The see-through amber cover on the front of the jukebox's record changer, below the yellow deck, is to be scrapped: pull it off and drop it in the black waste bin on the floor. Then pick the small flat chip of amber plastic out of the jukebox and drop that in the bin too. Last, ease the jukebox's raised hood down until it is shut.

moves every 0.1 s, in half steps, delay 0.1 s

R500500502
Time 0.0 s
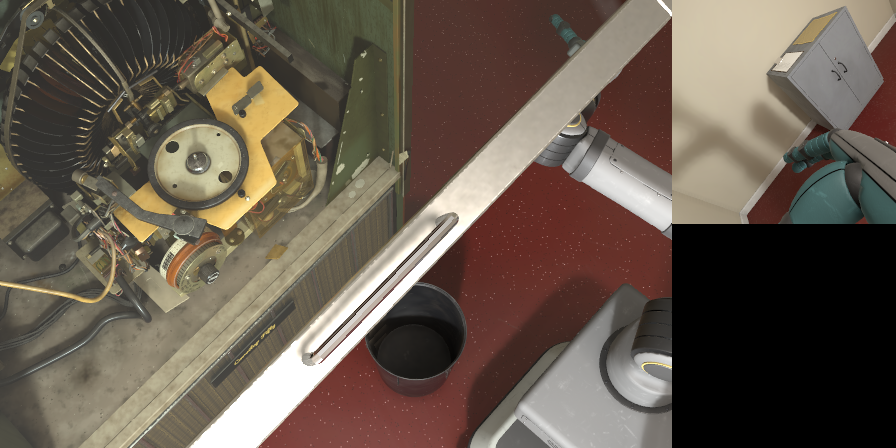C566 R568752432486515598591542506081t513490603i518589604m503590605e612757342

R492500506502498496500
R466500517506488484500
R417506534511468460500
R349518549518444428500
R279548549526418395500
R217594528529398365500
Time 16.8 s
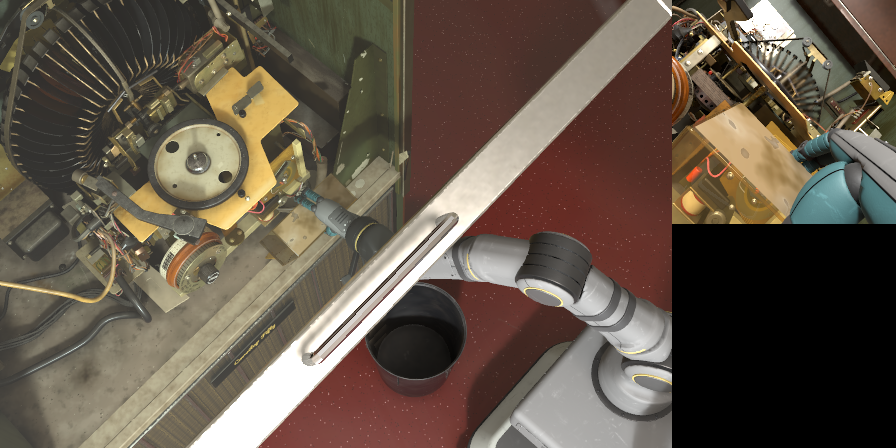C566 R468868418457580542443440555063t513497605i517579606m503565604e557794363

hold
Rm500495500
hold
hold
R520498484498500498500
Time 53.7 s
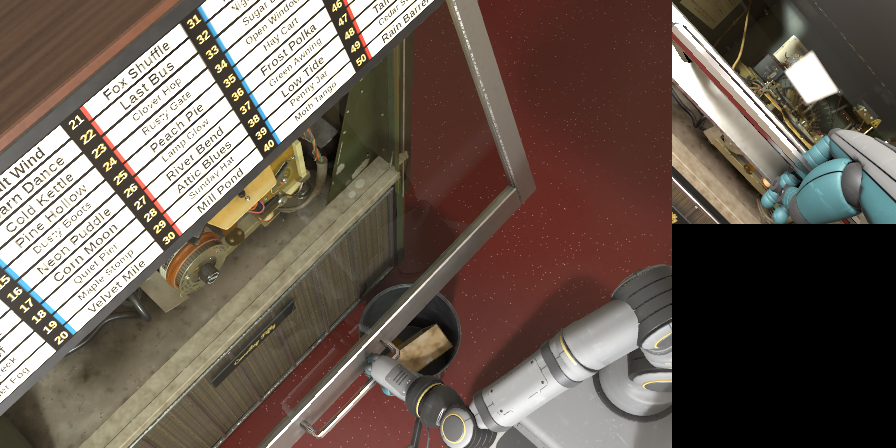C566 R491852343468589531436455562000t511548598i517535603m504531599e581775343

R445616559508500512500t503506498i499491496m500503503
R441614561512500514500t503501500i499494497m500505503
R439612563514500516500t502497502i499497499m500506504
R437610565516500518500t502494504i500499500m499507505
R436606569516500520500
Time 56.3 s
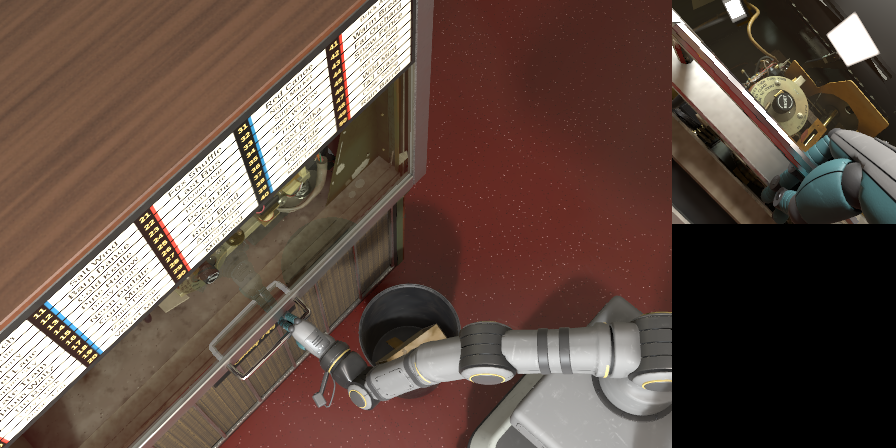C566 R448915385440556557459417539000t512544600i519539605m504531599e538850349

R512488494t499497501i500504500m500505502
Rt500486503i501514499m500517504
R504496498t500476505i501519502m498521506
Rt500467505i502524503m498530507
Rt499461506i500526504m498533509
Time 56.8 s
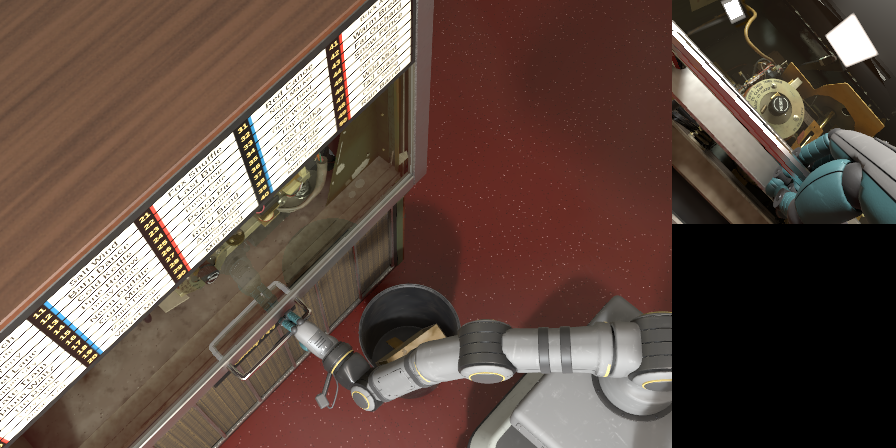C566 R450914384440556557459417539000t513539600i519548603m504540599e538847349

Rt499475502i500527502m499523504
R496494508t500488500i500527500m500524502
Ri499527499m500524501
R494490510t501499500i499528498m501524500
R492488510i498527497m502523500
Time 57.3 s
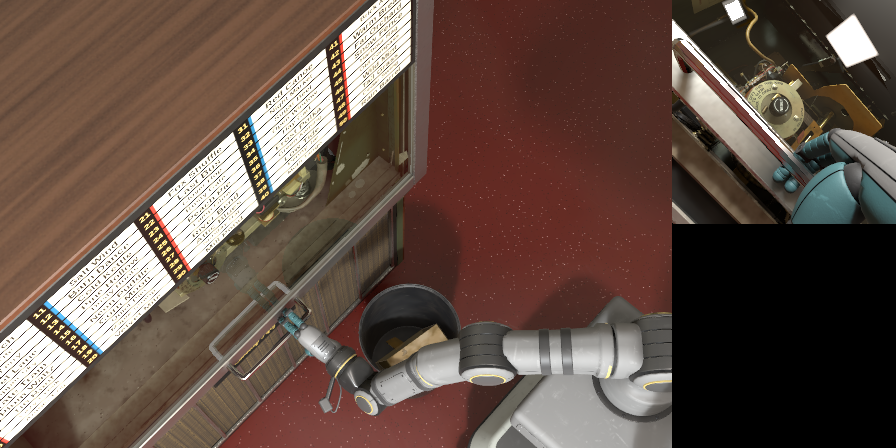C566 R451914382440556557459417539044t512506604i518562605m503564604e538846348

Ri498527497m502522500
Ri499526496m501521500
Ri500526496
Ri500526496m501520500
Rm501519501
Ri501525496
R494484512i501525496m500518501
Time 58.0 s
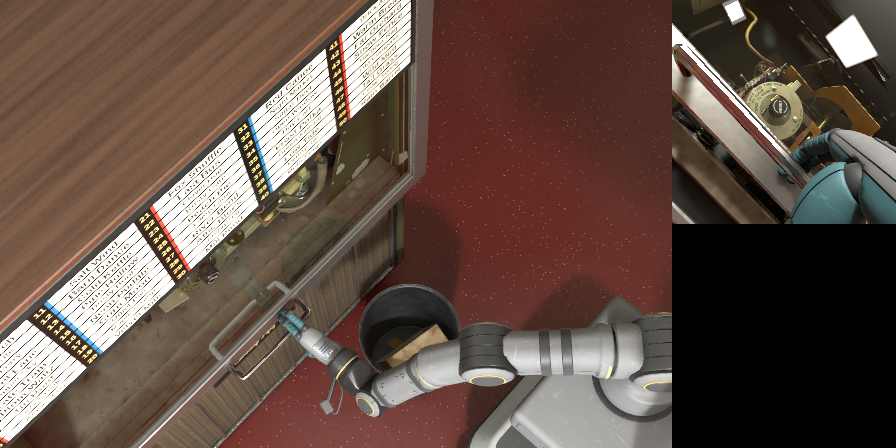C566 R451914381440556557459417539053t512506604i516571604m504573604e537846348

R500478506i502524496
R512466494m499516501
R524460481i502520496
R537452467i501513497m499509500
R551450453i500487503m499496500
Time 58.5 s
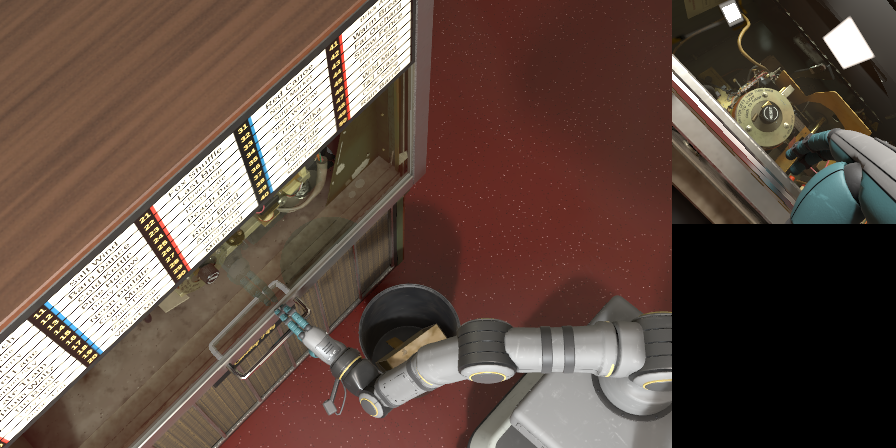C566 R454909380440555558460417538072t512506604i519594601m504588606e537840347

R555448449i499480504m500486500
R551452453i499482503m500486499
R535466467i499490501m500490499
R520482484m500496500
hold
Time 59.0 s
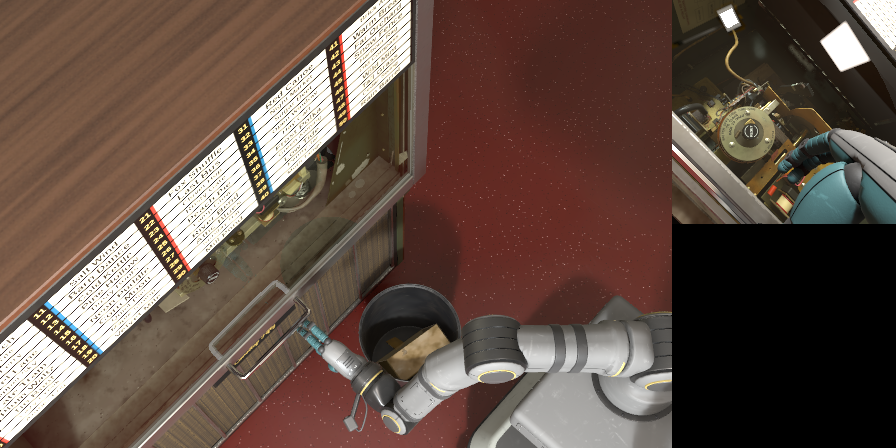C566 R464900370440556557460417539055t513506604i518573605m503573605e538826344

hold
R502498500
hold
hold
hold
